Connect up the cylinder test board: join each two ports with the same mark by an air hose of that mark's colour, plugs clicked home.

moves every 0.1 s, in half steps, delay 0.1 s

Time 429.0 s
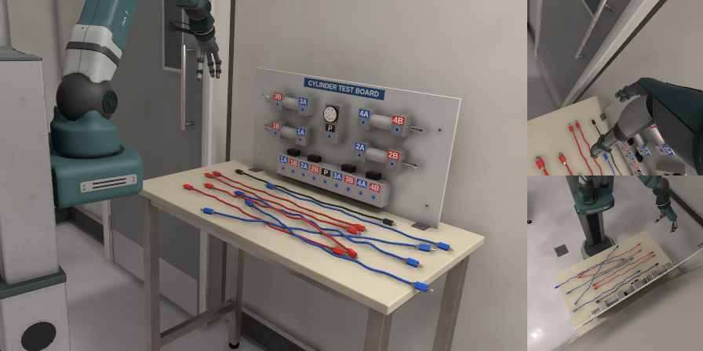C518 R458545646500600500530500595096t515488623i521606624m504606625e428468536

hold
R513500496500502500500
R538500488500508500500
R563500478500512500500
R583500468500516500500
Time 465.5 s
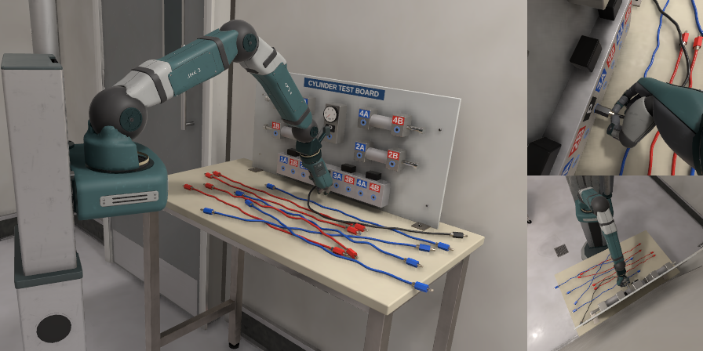C518 R551624619496567574554564445000t514536606i519551608m507545562e487513551

R493500494
hold
R495500497
hold
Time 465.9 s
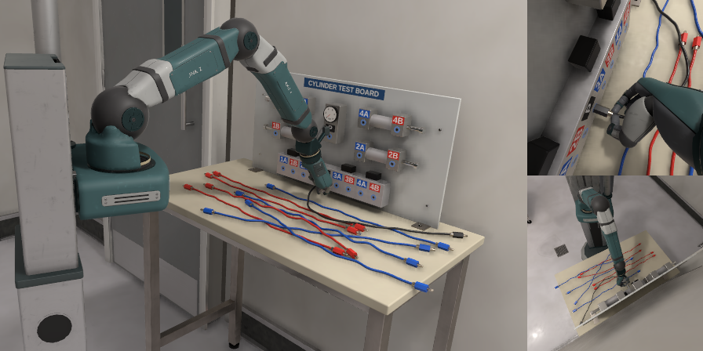C518 R551624619496567574554564445000t514536606i519551608m507545562e487511551

hold
hold
R498498500
hold
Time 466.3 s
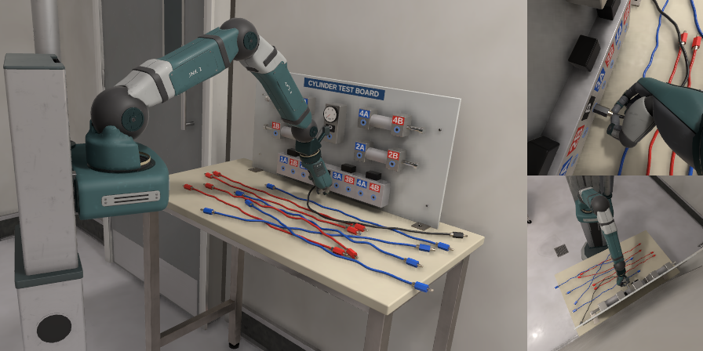C518 R550624619495567574554564445000t514536606i519551608m507545562e487511551

hold
hold
R500500500500500500500
hold
hold
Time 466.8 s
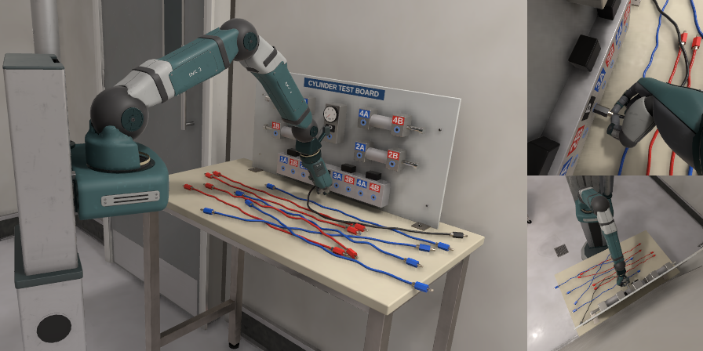C518 R550624619495567574553564445000t514536606i519551608m507545562e487512551

R498498500
Rt507524484i506478481m500500501
Rt505516491i503486488m500500502
Rt504502498i500503497m500499505
Rt503492500i498515499m500498510
Rt503491501i498516500
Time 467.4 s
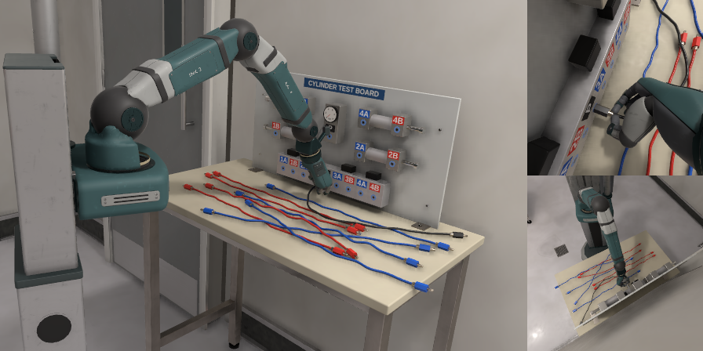C518 R550624619495567574553564445000t514536606i519552608m507545564e487512551

Rt502489502i498514501
Rt500496501i499505501
Rt500499500m500500502
R499496496i500498500
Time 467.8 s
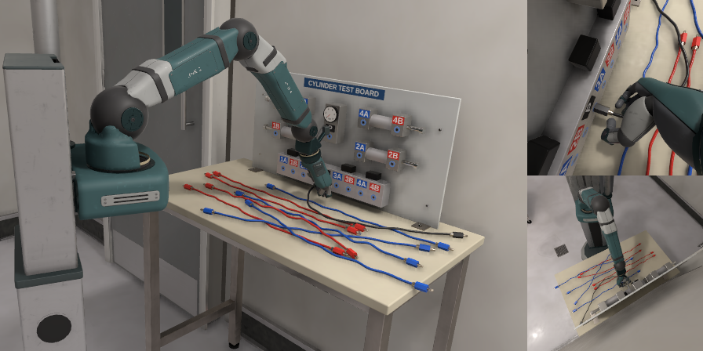C518 R550624619495567574553564445015t517526607i517568608m507543573e487512551

R495484478
R488470460500502500500
R472458448500502498500
R457456450501498496500
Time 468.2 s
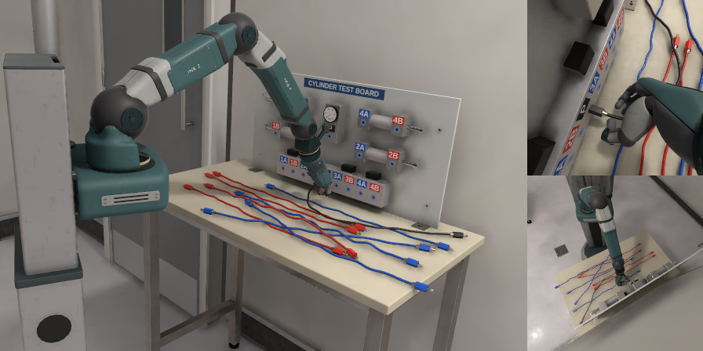C518 R549621615496567574553564445013t517527607i517567608m507543574e485507548

R454466470500486492500
R458480494500474485500
R464490512498468483500
R468494521499468481500
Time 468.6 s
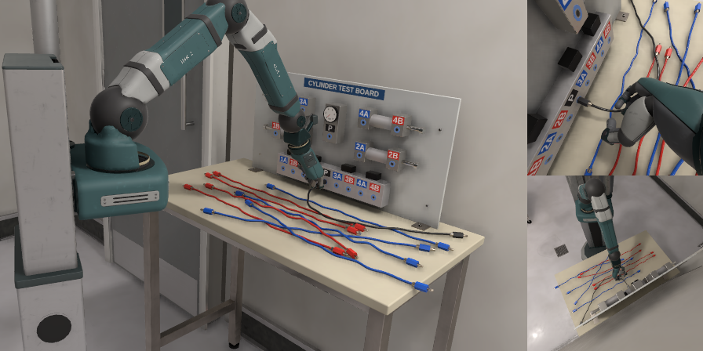C518 R542614608495567574560562448013t517527607i517567608m507543574e480496543

R469498523499468481500
R472500522499470481500
R473500524499470479500
R473498524499470479500
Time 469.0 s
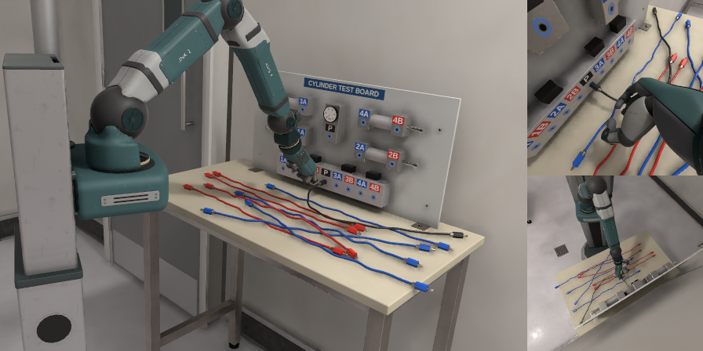C518 R534613612487569571580550466013t517527607i517567608m507543574e477495545

R473498524499470479500
R473498526499470479500
R473500526497472479500
R473500524497472479500
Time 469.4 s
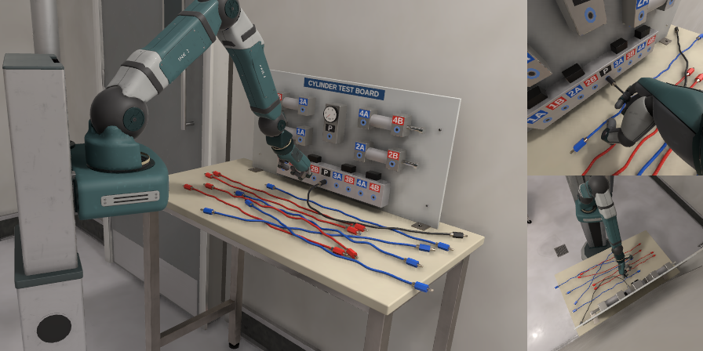C518 R528613617483573567592536484013t517527607i517567608m507543574e475495547

R471500524498472477500
R471500524498472477500
R471500524498472477500
R471504524498474477500
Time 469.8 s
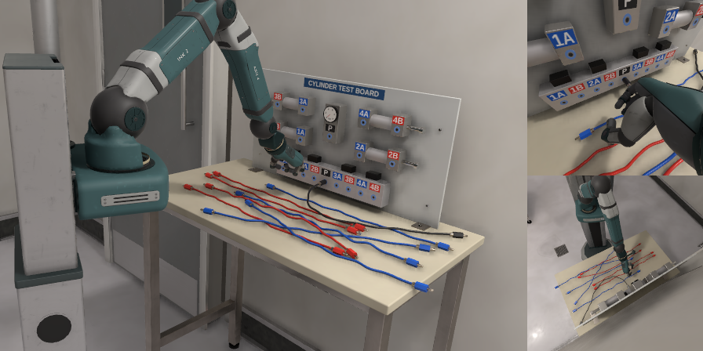C518 R523613621481577561598520504013t517527607i517567608m507543574e473495549

R471510524500474477500
R474518522499478479500
R482530516500484485500
R489536510501490490500
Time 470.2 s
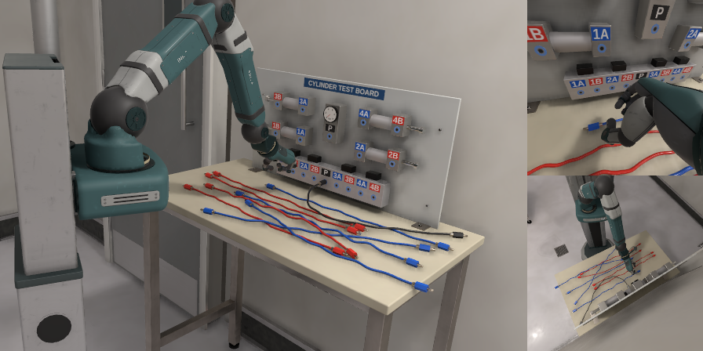C518 R517616626484581557597504522013t517527607i517567608m507543574e472497552

R495526505
hold
R498500500500500500500
hold
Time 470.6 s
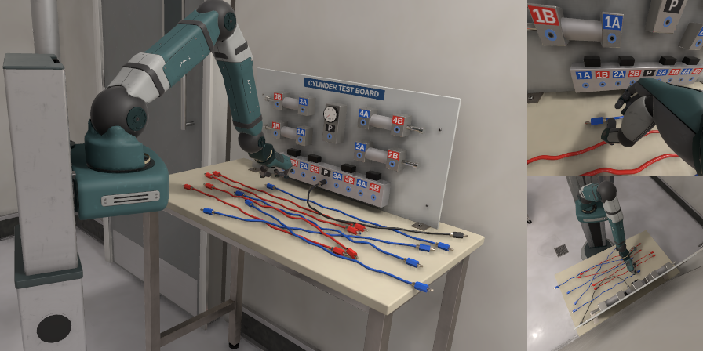C518 R516621627485581556597500526013t517527607i517567608m507543574e473501555

R501504502
R508518510
R514532518
R517538521
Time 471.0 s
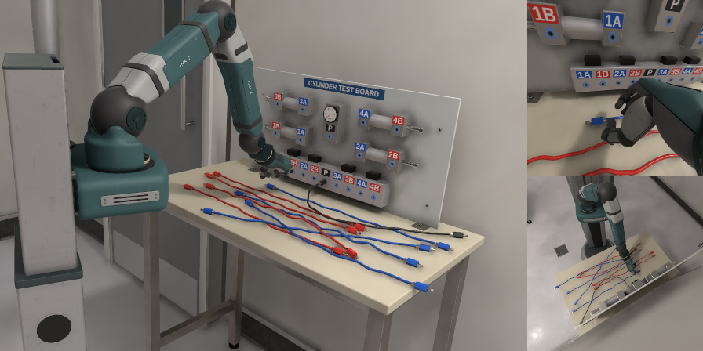C518 R516622628485581556596500526013t517527607i517567608m507543574e473503556

R516540518
R513538514500500500500
R508534508
R503524503
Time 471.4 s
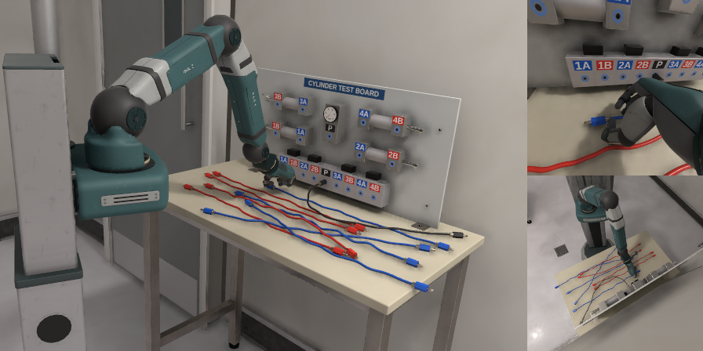C518 R519630632485581556596500526013t517527607i517567608m507543574e476511560

R502516500
hold
hold
R500500500
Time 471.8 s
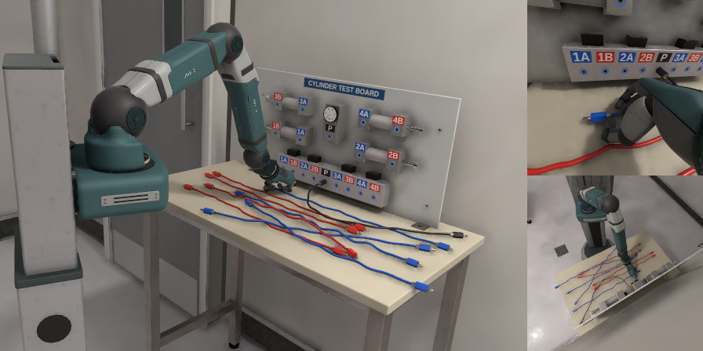C518 R520634633485581556596500526013t517527607i517567608m507543574e477515561

Rm499501500
Rt501504500i501495500
hold
Rt500504500i500495500
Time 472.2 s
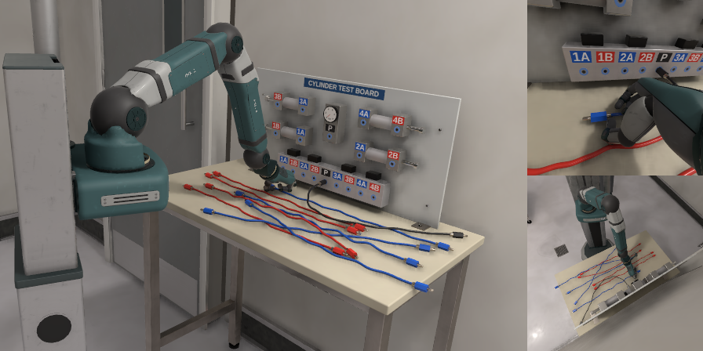C518 R520634633485581556596500526012t517527607i517566608m506544574e477515561

Rt500503500i501495500
Ri501495500
Rt500502500i501495500
Rt500503500i500495500
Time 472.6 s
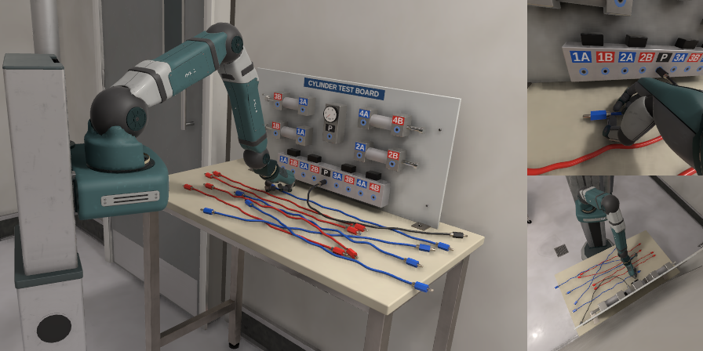C518 R520634633485581556596500526005t518532607i519559608m506544574e477515561

Rt500504500i500495500
Rt500499499i500494499
Rt500498499i501494499
Ri501494498
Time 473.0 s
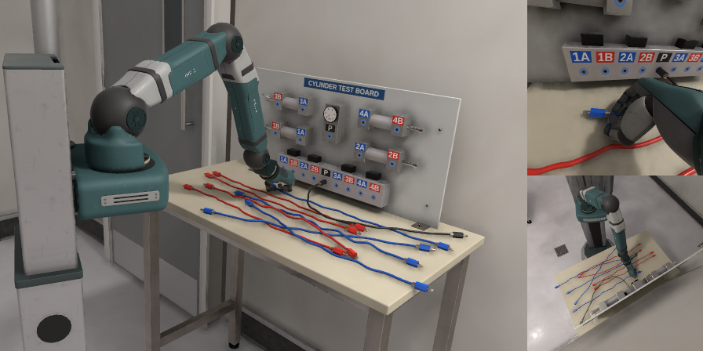C518 R520634633485581556596500526001t518534607i519555609m506544574e477515561

hold
Rt500501500i500499499
Rt501509497i501493496m500500499
Rt502514493i503488491m501500497
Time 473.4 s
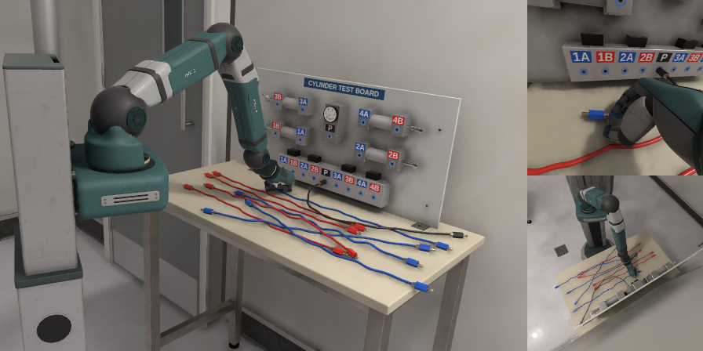C518 R520634633485581556596500526001t517531606i519551608m506544574e477515561

Rt501512494i502489493
R500494498t501512494i503489493m500500497
R500472498500502502500m500500497
R499450496500504506500t501512494i503488492m500500497
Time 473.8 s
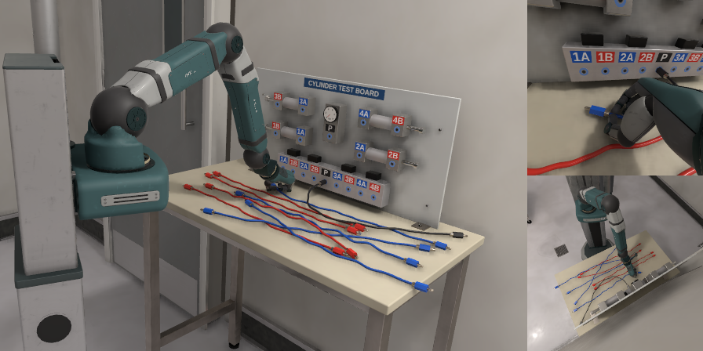C518 R520634632485581556596500526000t518534606i519551608m507544571e477514561

R495442486503512513500t501513493i503487491m500500497
R493448480505520522500t501514493m500500497
R493460478506524526500t501514492m500500497
R491472477505526528500t501515492i503486490m500500497
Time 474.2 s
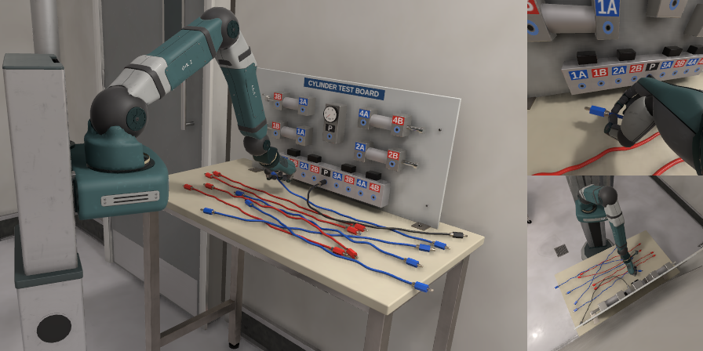C518 R519623630482579559598509518000t518535606i519551608m507544567e474505557

R491480477505526528500m500500497
R492486475505528528500t501516491i503485489m500501498
R493490478504528526500m500501498
R493492478504528526500t502517490i504484488
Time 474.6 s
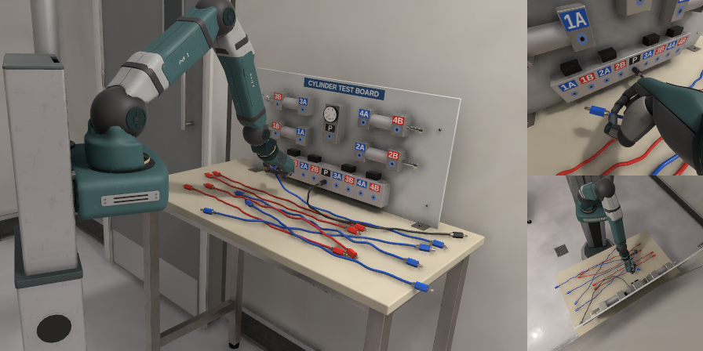C518 R517618626479572566596528500000t518535606i519551608m507544564e472499553

R495494480504528526500
R497496481504530526500
R500500484502530523500t502518489i504483487
R503504486502530523500
